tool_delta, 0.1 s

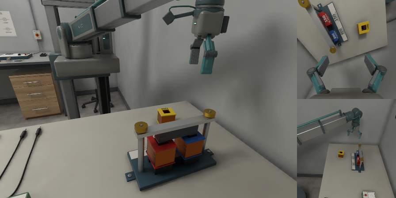R 138 102 418, -1 100 0, -1 0 100, 96. Camera 349, 1 42 91, 100 -2 0

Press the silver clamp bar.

done
